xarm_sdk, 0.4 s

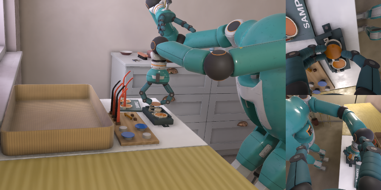R 401 -150 334, -24 87 -44, 97 24 -5, 126, tips 0 -75 146, 12 74 147, -12 74 147. L 497 -51 46, -1 1 -100, -95 31 1, 34, tips 0 27 130, 12 -23 131, -12 -25 131. Base. Camera 857 1116 432, -24 -93 -28, -97 23 7
right.set_servo_cartesian([401.2, -149.7, 333.5, -173.7, -63.8, 98.5])
right.set_gripper_position(850)
right.move_thumb(0.0, -74.9, 145.6)
right.move_index(11.5, 73.6, 146.7)
right.move_middle(-11.5, 73.6, 146.7)
left.set_servo_cartesian([497.4, -51.2, 45.8, 179.6, 0.2, -107.8])
left.set_gripper_position(227)
left.move_thumb(0.0, 26.8, 129.8)
left.move_index(11.5, -23.4, 130.8)
left.move_middle(-11.5, -24.5, 130.9)
base.move(0.0, 0.0, 0.0)

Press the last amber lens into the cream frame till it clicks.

left.set_servo_cartesian([497.5, -51.4, 28.3, 179.5, 0.3, -108.9])
left.set_gripper_position(129)
left.move_thumb(0.0, 20.9, 127.4)
left.move_index(11.5, -18.6, 129.3)
left.move_middle(-11.5, -19.8, 129.4)
base.move(0.1, -0.1, 0.0)
